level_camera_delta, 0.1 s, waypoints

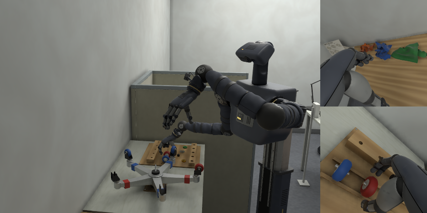R 49 875 2026, 0 100 0, -99 0 15, 63, tips 15 7 124, 24 85 125, 6 85 125, -10 40 66, -21 39 60. L 73 392 1205, 0 100 0, 90 0 43, 96, tips 15 12 123, 21 -106 124, 4 -106 125, -13 -107 122, -28 -104 102. Base. Camera 1672, 0 26 97, 100 0 0

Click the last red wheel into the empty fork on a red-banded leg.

R500503500501499500501t500500500i500500500m500500500r500500499l500500500 L500500500 B500500500
